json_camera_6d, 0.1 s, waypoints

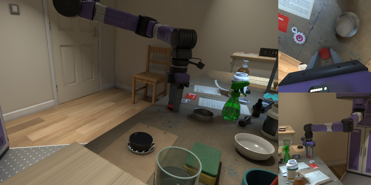R 142 53 702, -6 94 33, 19 34 -92, 43. Camera 292, 6 -94 -33
{"arm": {"position": [0.142, 0.053, 0.702], "rotation": [0.979, -0.006, 0.202, 0.192, 0.338, -0.921], "gripper": 0.043}}

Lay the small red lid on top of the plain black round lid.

{"arm": {"position": [0.142, 0.052, 0.702], "rotation": [0.980, -0.011, 0.200, 0.192, 0.339, -0.921], "gripper": 0.033}}
